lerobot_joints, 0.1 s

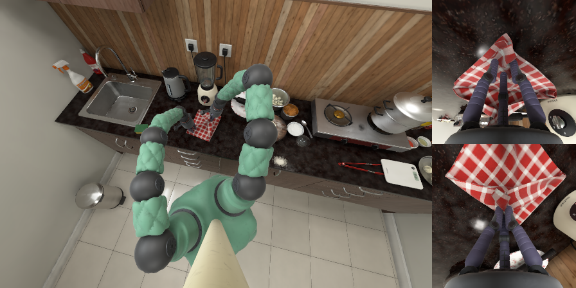R joints 25 38 14 93 -10 21 54, 547 -330 98, 18 19 -97, 93 30 23, 6. L joints -23 83 10 48 -10 44 -41, 592 -187 19, -4 -20 -98, 94 31 -10, 25. Torso joints 388. Camera 28 -36 976, 35 -22 -91, -54 -84 0
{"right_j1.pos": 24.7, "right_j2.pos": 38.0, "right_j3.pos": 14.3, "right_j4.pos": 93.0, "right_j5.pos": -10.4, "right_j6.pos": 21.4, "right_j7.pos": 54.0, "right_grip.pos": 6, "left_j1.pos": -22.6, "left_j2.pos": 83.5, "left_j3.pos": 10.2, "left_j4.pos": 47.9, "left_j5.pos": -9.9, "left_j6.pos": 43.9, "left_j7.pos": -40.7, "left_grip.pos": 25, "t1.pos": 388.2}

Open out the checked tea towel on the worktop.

{"right_j1.pos": 24.7, "right_j2.pos": 38.0, "right_j3.pos": 14.3, "right_j4.pos": 93.0, "right_j5.pos": -10.3, "right_j6.pos": 21.5, "right_j7.pos": 54.0, "right_grip.pos": 5, "left_j1.pos": -22.4, "left_j2.pos": 83.6, "left_j3.pos": 10.2, "left_j4.pos": 47.9, "left_j5.pos": -9.7, "left_j6.pos": 43.9, "left_j7.pos": -41.0, "left_grip.pos": 19, "t1.pos": 388.2}
